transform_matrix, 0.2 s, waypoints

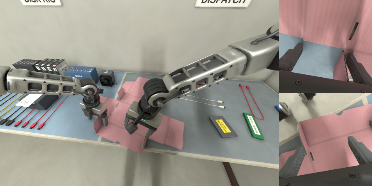R 303 8 96, -2 26 -97, 36 90 23, 89. L 387 218 16, -14 6 -99, -37 -93 -1, 89. Base. Head 0 45. Camera 117 0 485, 71 0 -70, 0 -100 0
right matrix: -0.931 0.365 -0.023 0.303 0.347 0.902 0.258 0.008 0.115 0.232 -0.966 0.096; gripper: 0.089
left matrix: 0.918 -0.372 -0.139 0.387 -0.366 -0.928 0.064 0.218 -0.152 -0.008 -0.988 0.016; gripper: 0.089
base: 0.000 0.000 0.000
head: -0.002 0.783

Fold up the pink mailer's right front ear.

right matrix: -0.936 0.348 0.045 0.313 0.329 0.825 0.460 0.029 0.123 0.446 -0.887 0.069; gripper: 0.090
left matrix: 0.922 -0.363 -0.139 0.387 -0.353 -0.931 0.090 0.218 -0.162 -0.034 -0.986 0.005; gripper: 0.090
base: 0.000 0.000 0.001
